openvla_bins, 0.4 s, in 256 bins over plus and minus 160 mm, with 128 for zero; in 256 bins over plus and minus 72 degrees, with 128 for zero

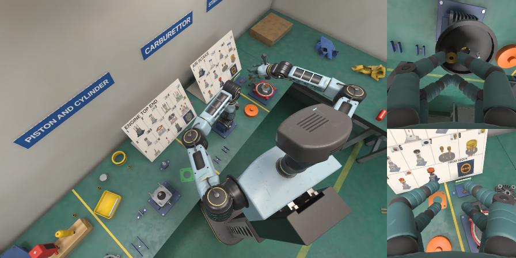R 353 -349 1166, -43 -25 87, 82 -51 26, 32, tips 19 -24 131, 19 24 131, -19 24 131, -19 -24 131. L 199 -76 1099, 10 50 86, 52 -76 38, 10, tips 19 13 130, 19 -13 130, -19 -5 128, -19 5 127. Base. Camera 1144, 0 -44 -90

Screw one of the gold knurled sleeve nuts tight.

128 128 128 128 128 128 74 128 128 128 128 128 128 128 128 128 128 128 128 117 132 126 127 166 205 0 128 128 128 128 128 128 128 128 128 128 128 128 128 128 128
